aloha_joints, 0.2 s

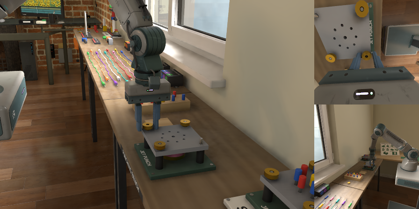R joints -20 51 -48 113 56 44 26, 509 -134 78, 0 0 -100, -100 -3 0, 35. Torso joints 528. Base. Camera 327 -883 428, 25 90 -35, 96 -26 2
[-0.348, 0.886, -0.838, 1.966, 0.985, 0.763, 0.447, 0.32, 0.528, 0.000, 0.000, 0.000]

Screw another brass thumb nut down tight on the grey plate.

[-0.288, 0.839, -0.752, 1.964, 0.896, 0.710, 0.038, 0.32, 0.528, 0.000, 0.000, 0.000]
